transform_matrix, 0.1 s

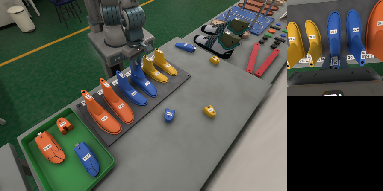R 381 -62 93, -1 -1 -100, 16 -99 0, 26. Base. Camera 830 -324 563, -49 33 -81, 57 82 -1
matrix: 0.987 0.162 -0.008 0.381 0.162 -0.987 -0.005 -0.062 -0.009 0.004 -1.000 0.093; gripper: 0.026
base: 0.000 0.000 0.000

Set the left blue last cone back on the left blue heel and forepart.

matrix: 0.987 0.162 -0.008 0.381 0.162 -0.987 -0.005 -0.062 -0.009 0.004 -1.000 0.088; gripper: 0.000
